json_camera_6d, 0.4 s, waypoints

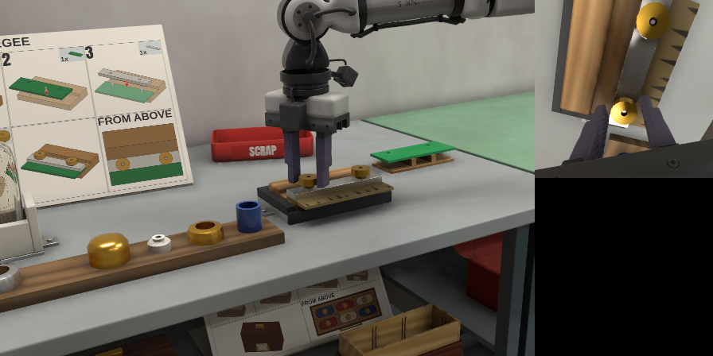R 59 -3 866, 5 95 31, 82 14 -56, 37. Base. Camera 1128, -5 -95 -31
{"arm": {"position": [0.059, -0.003, 0.866], "rotation": [0.575, -0.281, 0.768, 0.817, 0.141, -0.560], "gripper": 0.037}, "base": [0.000, 0.000, 0.000]}

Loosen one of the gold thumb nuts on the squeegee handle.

{"arm": {"position": [0.059, -0.003, 0.866], "rotation": [0.869, -0.194, 0.455, 0.492, 0.247, -0.835], "gripper": 0.016}, "base": [0.000, 0.000, 0.000]}
